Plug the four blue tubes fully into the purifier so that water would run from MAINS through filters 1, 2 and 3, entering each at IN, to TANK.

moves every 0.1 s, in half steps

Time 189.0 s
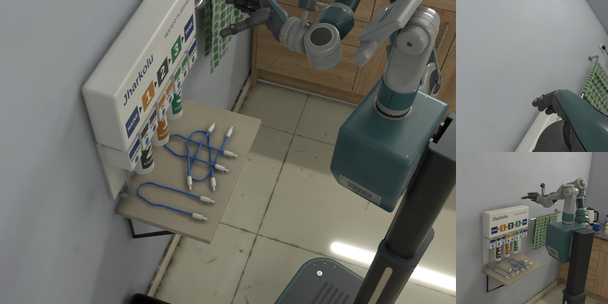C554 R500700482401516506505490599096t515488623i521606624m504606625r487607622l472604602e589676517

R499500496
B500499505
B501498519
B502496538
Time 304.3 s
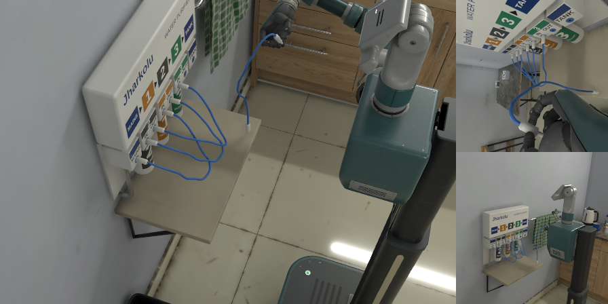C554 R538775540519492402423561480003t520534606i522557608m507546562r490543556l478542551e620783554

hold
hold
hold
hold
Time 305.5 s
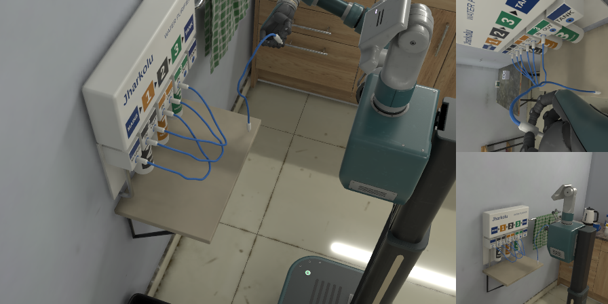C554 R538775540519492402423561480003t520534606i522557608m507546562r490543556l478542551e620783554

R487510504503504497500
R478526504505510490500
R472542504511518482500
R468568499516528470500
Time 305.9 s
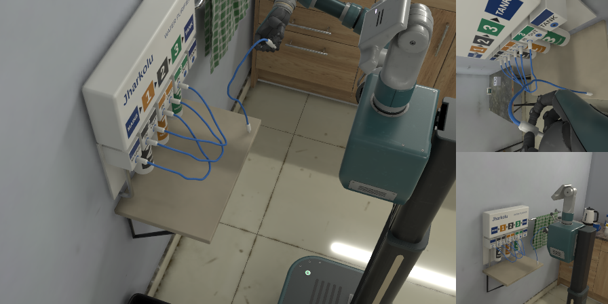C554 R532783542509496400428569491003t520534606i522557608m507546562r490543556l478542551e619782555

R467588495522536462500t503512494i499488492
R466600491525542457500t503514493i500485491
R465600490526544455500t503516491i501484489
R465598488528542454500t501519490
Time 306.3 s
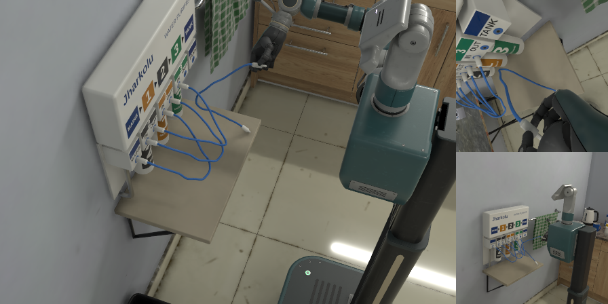C554 R524804541482514403455587521002t522534606i519556607m507546562r490543556l478542551e623779555

R465598488528542454500t501521488i504483488
R464598486529540458500t501522487i505481487
R467598481534538460500
R474594468545528468500t500522487
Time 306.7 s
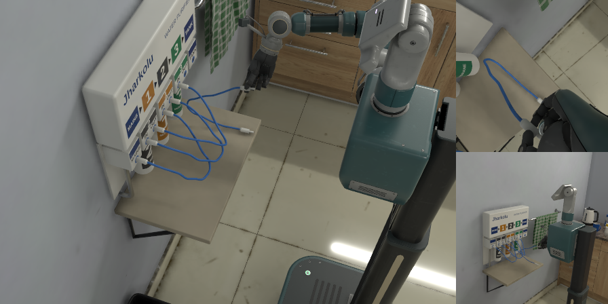C554 R516826538465543417491587549001t523535606i519556608m507546562r490543556l478542551e619776557

R481588458557520474500
R485586450563514479500
R484586448566510482500
R484588448566510482500
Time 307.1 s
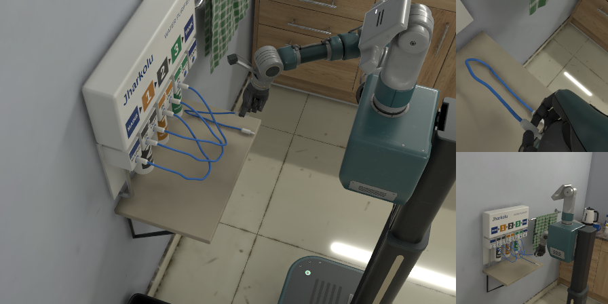C554 R513845530468578446507558581001t522535606i519556608m507546562r490543556l478542551e609788554

R482588449566510482500
R485582452558510484500
R488574460548508485500t500521487i505480486
R495556476531504491500t499520488i504481487
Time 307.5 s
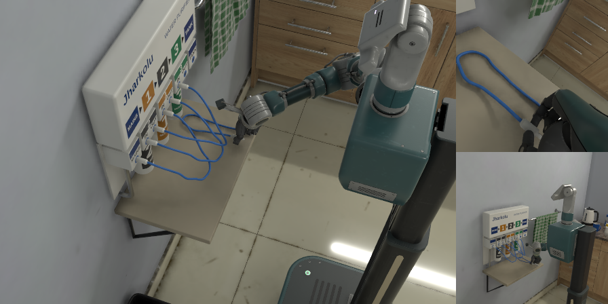C554 R509862522475595481517524596001t522535606i519556608m507546562r490543556l478542551e594805542

R499536490513502496500t499518490i504483489
R504518499t499516491i503485490r499500499
R504506499t499511494i502489493m500500499r499501499
hold
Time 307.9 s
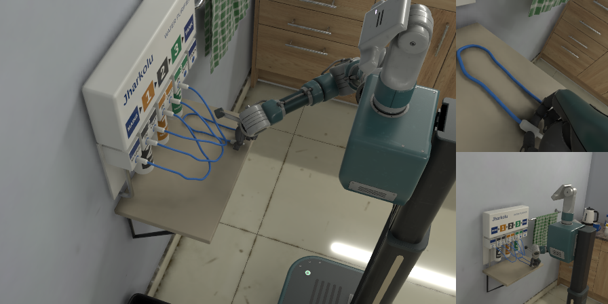C554 R510866522476596484518521596002t520534606i519556608m507546562r490543555l478542551e592808539

Rt500510495i502489494m500499500
Ri502490494
hold
Rt500505497i501495497
R501502498t500501500i500499500m500501500
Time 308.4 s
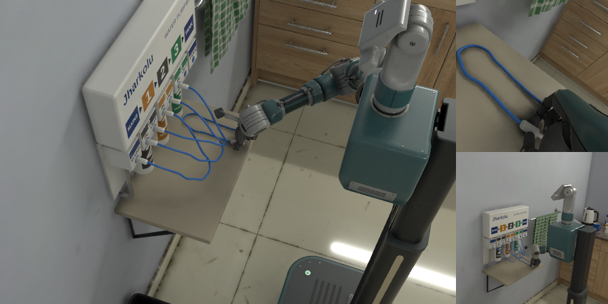C554 R510866522476596484518521596002t520534606i518557608m507545562r489544555l478542550e592808539

Rt500499500i500501500
R502500499t500498500i500501500
R502492499t500498499i500502499
R504480499t500497500i500503500r500500501
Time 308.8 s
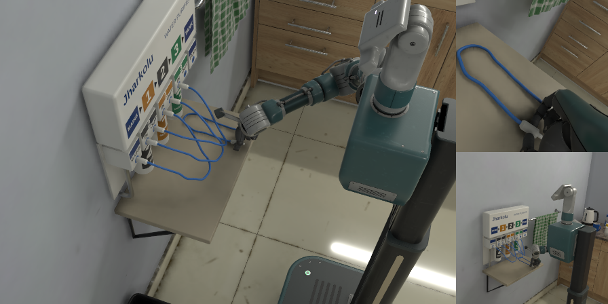C554 R510865522476596484518521596006t520531607i518559608m507546562r489544555l478542550e592808539

R507468502501492502500t499495500i499507500m500499501r500499501l500499501
R512464507502480501500m500498506r500498503l501497503
R514468512502464501500t498499500m500498507r500497507l500499504
R515472514502446501500m500499509r500499504l501499503
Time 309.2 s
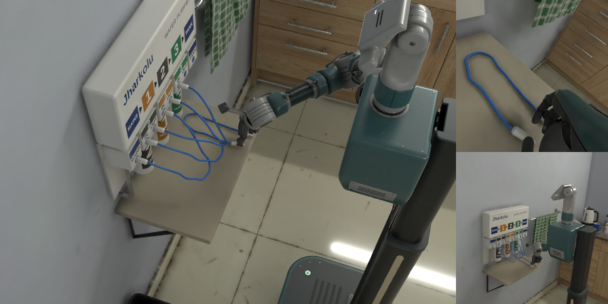C554 R511860523477596483508520598013t519527607i517565608m507544565r490542557l478540552e596803544

R513478515502432501500l501500506e546428555
R508486514501426502500m500500505r501499503
R506492513501426502500
R505494511501426504500r500498503l500500502
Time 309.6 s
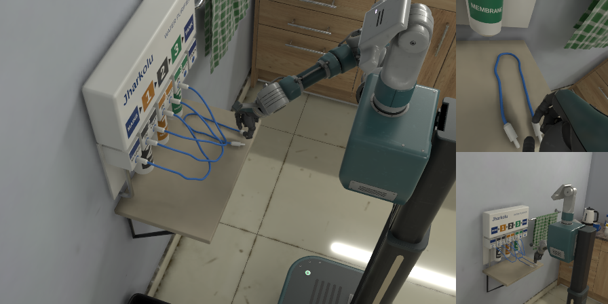C554 R514856527489596474456518588012t518528607i517566608m507543573r490540563l479539559e604790554

R505492511501426504500r500500502
R505492511501426502500
R503494511501424502500r500501502
R503496510501424502500
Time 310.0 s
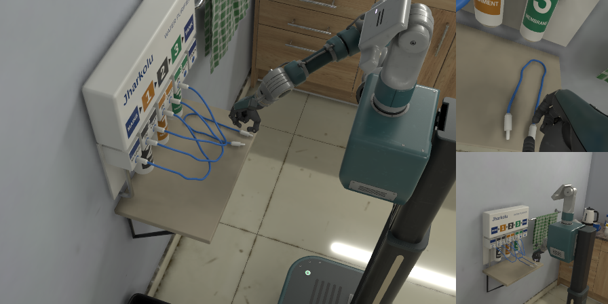C554 R516855529502596472417517553012t518528607i517566608m507543574r490540565l479539560e609778559

R500500508497428503500
R498504507493436504500e485470513
R494506508489440505500
R494506506489442505500
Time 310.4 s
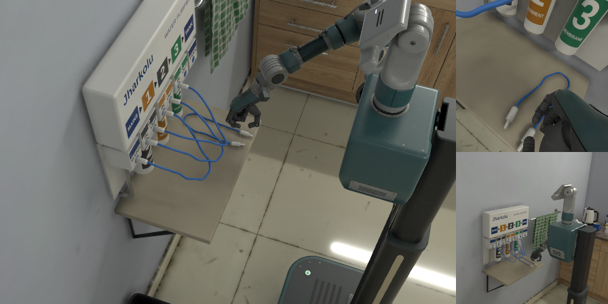C554 R516856532514595472402516508012t518528607i517566608m507543574r490540566l479539560e606772561

R493506504489442505500
R492508502489438503500
R490508503487434504500
R490508501485430505500
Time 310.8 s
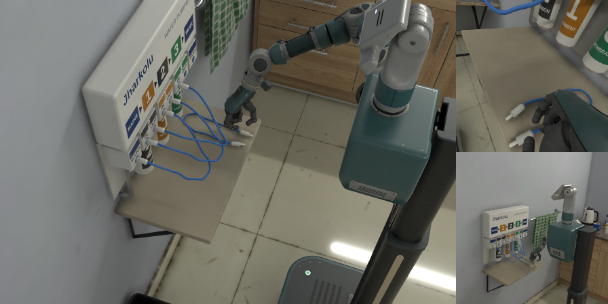C554 R514858533524593472407513465012t518528607i517566608m507543574r490541566l479539560e599777560

R492506500485430505500
R492508502485430505500
R492508502487432504500
R494508502489442503500
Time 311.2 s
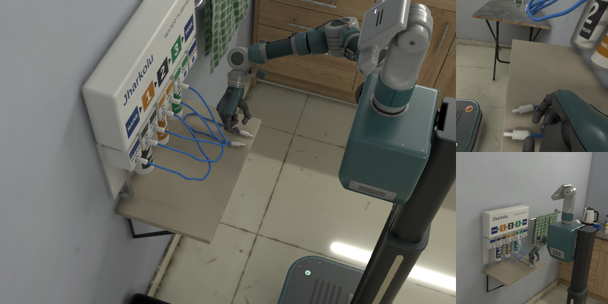C554 R512860534534591476435504424012t518528607i517566608m507543574r490541566l479539560e584786555

R496504501492456502500
R500502500496474501500
hold
hold
